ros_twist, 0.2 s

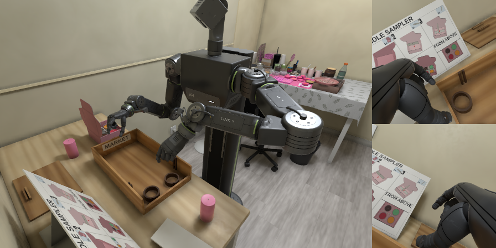R 473 -199 203, 57 34 -75, 79 0 61, 34, tips 13 7 105, 13 70 105, 5 36 62, -8 34 55, -18 33 50. L 435 85 211, -2 -30 -95, -100 6 0, 34, tips 13 -7 104, 13 -71 105, 5 -36 62, -8 -34 55, -18 -33 50. Base. Camera 815 512 682, -65 -57 -51, -67 75 1

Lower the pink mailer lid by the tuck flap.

right_twist: {linear: {x: 0.004, y: 0.012, z: 0.001}, angular: {x: 0.00, y: 0.00, z: 0.00}}
right_gripper: {position: 0.034}
right_thumb: {thumb_x: 0.000, thumb_y: 0.000, thumb_z: 0.000}
right_index: {index_x: 0.000, index_y: 0.000, index_z: 0.000}
right_middle: {middle_x: 0.000, middle_y: 0.000, middle_z: 0.000}
right_ring: {ring_x: 0.000, ring_y: 0.000, ring_z: 0.000}
right_little: {little_x: 0.000, little_y: 0.000, little_z: 0.000}
left_twist: {linear: {x: 0.004, y: 0.012, z: -0.003}, angular: {x: -0.01, y: 0.00, z: 0.00}}
left_gripper: {position: 0.034}
left_thumb: {thumb_x: 0.000, thumb_y: 0.000, thumb_z: 0.000}
left_index: {index_x: 0.000, index_y: 0.000, index_z: 0.000}
left_middle: {middle_x: 0.000, middle_y: 0.000, middle_z: 0.000}
left_ring: {ring_x: 0.000, ring_y: 0.000, ring_z: 0.000}
left_little: {little_x: 0.000, little_y: 0.000, little_z: 0.000}
cmd_vel: {linear: {x: -0.024, y: -0.052}, angular: {z: -0.03}}
